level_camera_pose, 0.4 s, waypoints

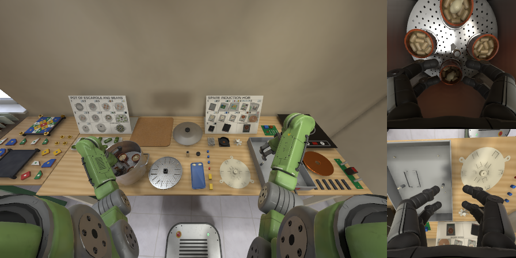R 412 623 343, 0 100 0, -100 0 0, 43, tips 18 -30 146, 18 30 146, -18 30 146, -18 -30 146. L -455 750 336, 8 100 5, 73 -2 -68, 46, tips 19 31 132, 18 -30 132, -18 -30 132, -18 30 132. Base. Head 0 49. Camera 826, 0 76 65, 100 0 0
R603656336500600500400500500043t500500500i500500500m500500500r500500500 L386688334508600505573498432046t500500500i500500500m500500500r500500500 B500500500 E500500

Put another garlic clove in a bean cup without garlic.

R603656336500600500400500500044i500501500m500501500 L386688334508599513584500445057t500505504i500494504m500494504r500506504 E499500
